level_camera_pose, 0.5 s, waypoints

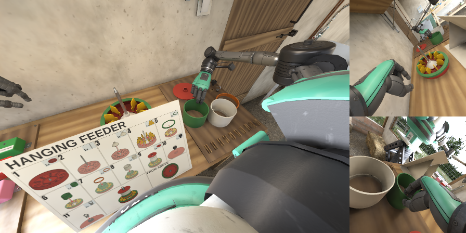R 142 429 426, -9 97 -22, -39 -24 -89, 2, tips 15 37 124, 24 54 126, 6 53 126, -10 40 66, -21 39 59. L -476 279 260, 25 94 23, -70 34 -62, 5, tips 15 -33 125, 16 -61 126, 6 -44 75, -10 -40 66, -22 -39 60. Base. Head -31 50. Camera 519, 2 80 60, 100 -3 0
R535607357491597478461476411002t500500500i500500500m500500500r500500500l500500500 L381570315525594523430534438005t500500500i500500500m500500500r500500500l500500500 B500500500 E500500

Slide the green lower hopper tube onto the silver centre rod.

R532593356487597478451475417000t503525489i497488495m499488493r500500497l501500497 L381570315525594523430534438004m500500499
